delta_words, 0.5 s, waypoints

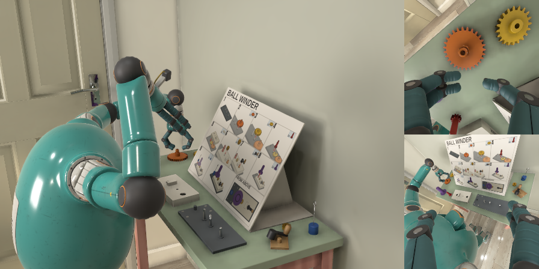R -114 385 1258, 25 67 70, 75 32 -57, 126, tips 0 -75 146, 12 74 147, -12 74 147. L -127 764 1979, 0 100 0, 97 0 -23, 35, tips 0 27 130, 12 -25 131, -12 -25 131. Base. Camera 1722, -1 33 94, 100 3 0

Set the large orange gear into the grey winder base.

L left 5 down 2 away 39 tipaway 1 tipright 1t500500500i500500500m500500500 B500500500
